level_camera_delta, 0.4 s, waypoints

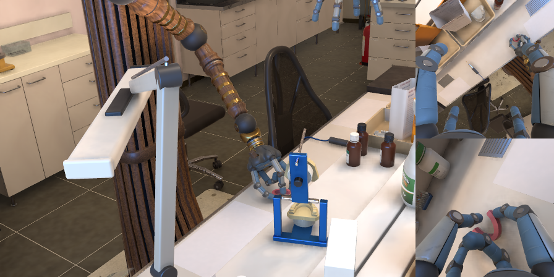R 185 934 1535, 36 70 -62, -36 72 60, 0, tips 0 -19 179, 37 0 179, 0 -26 113, -46 2 180. L 440 369 1690, 0 100 0, -54 0 -84, 195, tips 0 110 179, 110 0 179, 0 -110 179, -110 0 179. Camera 1892, -3 42 91, 100 8 0

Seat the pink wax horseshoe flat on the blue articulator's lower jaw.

R503438453499505504501i495500499m500500501r504501498 L500500501500500500500
